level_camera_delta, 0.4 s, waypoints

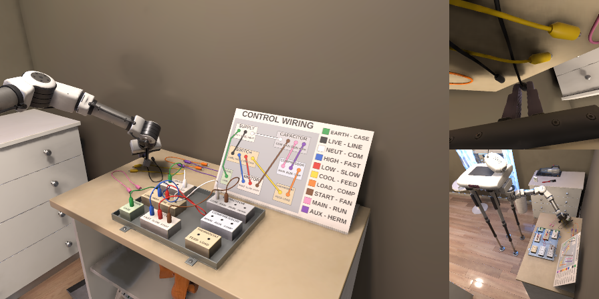R -336 520 1181, -33 67 66, -89 0 -46, 11. Base. Camera 560, 0 39 92, 100 -1 0

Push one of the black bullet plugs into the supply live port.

R501423502476468483489 B500500500
